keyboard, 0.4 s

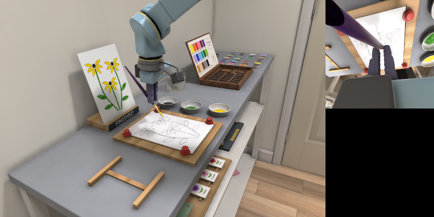R -44 260 606, -5 100 5, 50 -2 86, 7. Camera 355, -2 44 90, 100 5 0

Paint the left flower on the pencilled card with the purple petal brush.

> a54 f10 s26 x7
